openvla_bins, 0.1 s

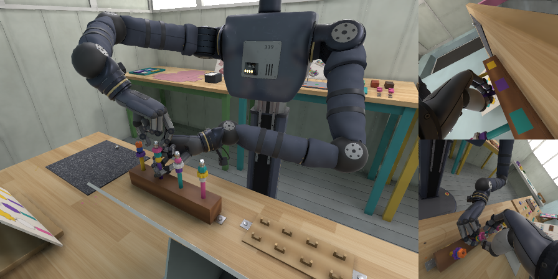R -136 3 560, 5 92 38, 100 -4 -1, 21, tips 15 29 124, 24 66 125, 6 66 125, -10 41 60, -22 40 55. L -131 87 590, -53 61 -59, 83 23 -51, 0, tips 14 -42 123, 23 -54 125, 5 -49 123, -10 -43 56, -22 -42 51. Base. Camera 407, -3 -89 -46

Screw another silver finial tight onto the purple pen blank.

128 128 128 126 92 112 56 128 128 128 128 128 128 128 128 128 128 128 128 127 128 130 128 128 128 128 128 128 0 128 128 128 128 128 128 128 128 128 128 128 128 128 128 128 128 128 128
